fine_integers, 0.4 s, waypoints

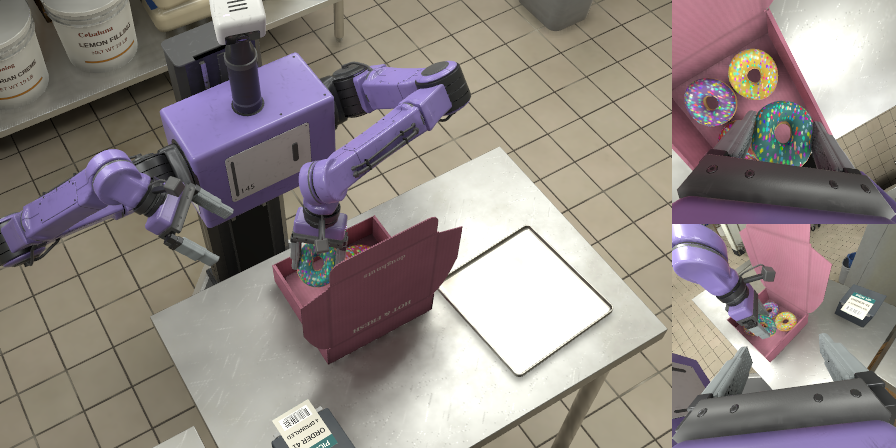R 360 -216 1173, 51 59 -63, 76 -65 1, 94. L 415 -47 1013, 14 -18 -97, -65 -76 5, 75. Base. Camera 1240 -462 2440, -51 28 -81, 51 86 -2
35965,-21573,117297,-23207,-10720,-11095,9400,41530,-4707,101313,28186,-10353,2971,7523,0,0,0

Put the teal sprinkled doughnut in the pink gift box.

35968,-21539,117304,-23210,-10723,-11096,9400,41428,-4643,95228,28211,-10355,2840,7500,0,-1,1
